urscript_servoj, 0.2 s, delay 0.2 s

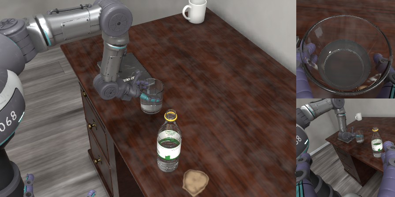R joints 139 51 21 106 30 -68 -18, 296 -118 361, -15 98 -12, 97 12 -23, 83, tips 0 -50 96, 8 49 97, -8 49 97. L joints 101 45 -8 113 0 75 90, 267 438 82, 60 62 -51, 72 -70 -1, 70, tips 0 40 96, 8 -41 97, -8 -40 97. Torso joints 362. Camera 518 -360 829, -23 70 -68, 95 31 0
servoj([2.4329, 0.8875, 0.3594, 1.8581, 0.5154, -1.1825, -0.3104]) # right
rq_move(0) # right
set_thumb([0.000, -0.050, 0.096]) # right
set_index([0.008, 0.049, 0.097]) # right
set_middle([-0.008, 0.049, 0.097]) # right
servoj([1.7560, 0.7873, -0.1314, 1.9769, 0.0072, 1.3139, 1.5652]) # left
rq_move(41) # left
set_thumb([0.000, 0.040, 0.096]) # left
set_index([0.008, -0.041, 0.097]) # left
set_middle([-0.008, -0.040, 0.097]) # left
set_torso([0.362])

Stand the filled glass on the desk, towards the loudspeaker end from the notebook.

servoj([2.4336, 0.8885, 0.3586, 1.8589, 0.5147, -1.1826, -0.3108]) # right
servoj([1.7090, 0.7904, -0.1035, 1.9463, -0.0098, 1.3200, 1.5799]) # left
rq_move(87) # left
set_thumb([0.000, 0.007, 0.092]) # left
set_index([0.008, -0.013, 0.097]) # left
set_middle([-0.008, -0.011, 0.094]) # left
